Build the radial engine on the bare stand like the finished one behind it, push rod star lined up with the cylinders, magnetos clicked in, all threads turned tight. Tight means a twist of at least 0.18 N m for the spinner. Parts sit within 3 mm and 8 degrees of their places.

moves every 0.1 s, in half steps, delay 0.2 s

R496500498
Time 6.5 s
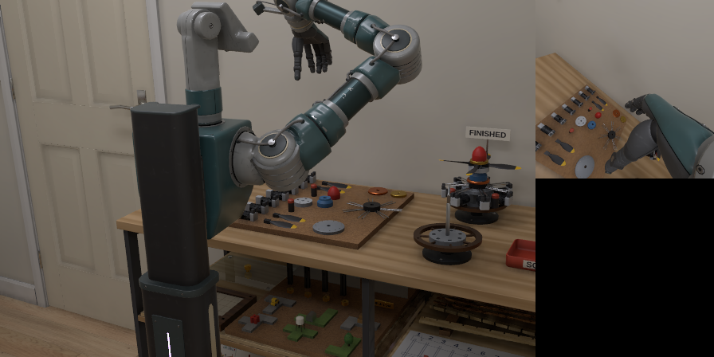C517 R521567690500600500543500590096t515488623i521606624m504606625r487607622l472604602e566548613

hold
Ri501500500r500489501l500498501
R498498500i502500500m501500500r500458494l502476507
Ri502500500m502500500r502437467l506446496
Rm502500500r503451448l507440468
Rl505463455
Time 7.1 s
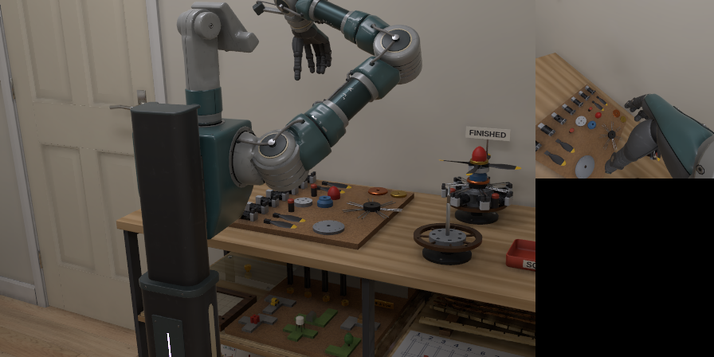C517 R521567690500600500543500590096t515488623i523605624m505606625r487575619l473588608e566548613

Rl501490466
Rl500500486
Rr500500498l500502495
R496496500r500501496l500501497
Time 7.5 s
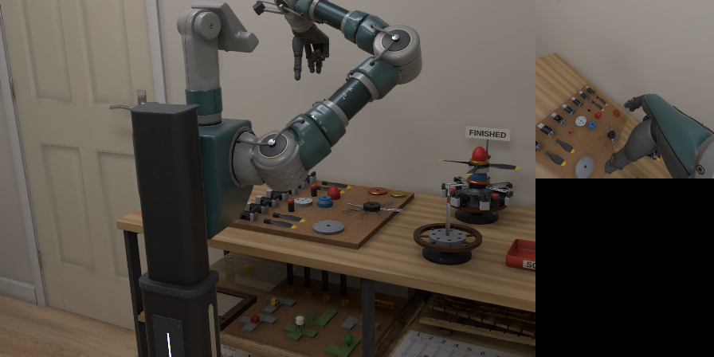C517 R521567690500600500543500590096t515488623i523606624m506606625r490540571l479538564e566548613

R496486500e502488500
R496472498r500500498e502472500
R496458498r500500499e502460498
R496448498e500456500
